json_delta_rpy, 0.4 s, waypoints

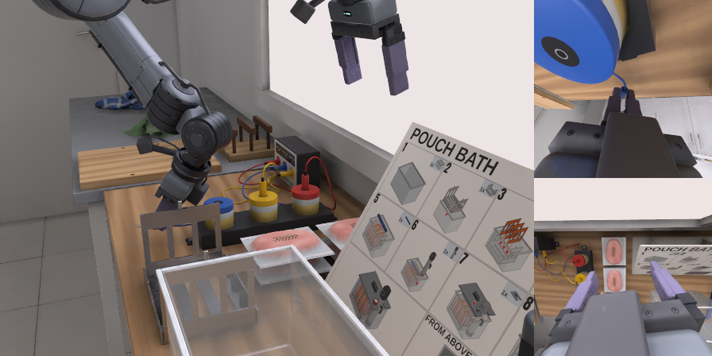R 306 -235 1128, 28 0 -96, 0 -100 0, 94. L 49 52 848, -32 41 -85, -71 -70 -8, 13. Base. Camera -232 -859 1274, 46 82 -35, 87 -50 -2

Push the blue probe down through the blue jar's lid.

{"right": {"position": {"x": -0.2, "y": 0.5, "z": -0.1}}, "left": {"position": {"x": 8.3, "y": -7.9, "z": 47.1}, "rotation": {"roll": -26.7, "pitch": -20.0, "yaw": 15.9}, "grip": 0.00}}
